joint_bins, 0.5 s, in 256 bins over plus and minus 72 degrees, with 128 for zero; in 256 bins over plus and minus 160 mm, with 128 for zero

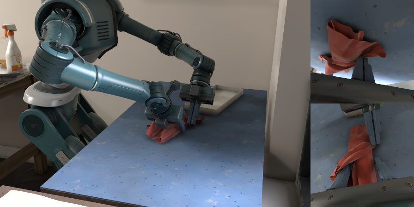R joints 61 75 -89 112 -66 36 -62, 397 -217 18, 18 68 -71, 96 -26 -1, 61. L joints 67 0 -82 65 92 -61 -48, 457 -167 21, -14 -57 -81, 97 -24 -1, 2. Torso joints 317. Base. Camera 502 -1342 475, -13 94 -32, 99 15 1

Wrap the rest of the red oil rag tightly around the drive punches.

130 135 131 131 131 133 126 116 128 128 128 128 128 128 128 0 128 128 128 128
